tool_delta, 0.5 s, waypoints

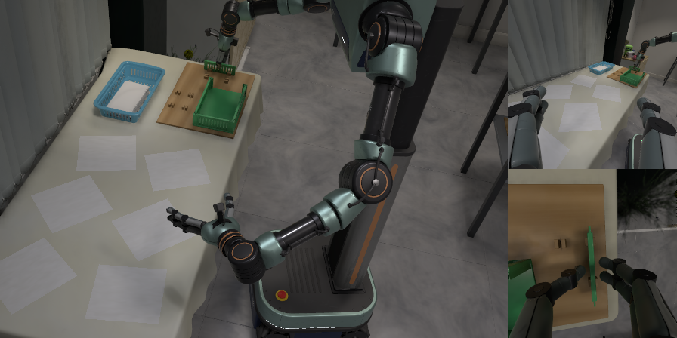R 4 1251 1921, -12 98 15, 20 -12 97, 19, tips 0 -19 145, 12 18 147, -12 18 147. L -19 1037 954, -47 23 85, 88 -1 48, 126, tips 0 75 145, 12 -74 147, -12 -74 147. Base. Camera 2064, 7 68 73, 99 -11 0

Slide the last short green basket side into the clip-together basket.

R498498518500500500484t500508500i500491500m500491500 L500500500500500500500 B500500500
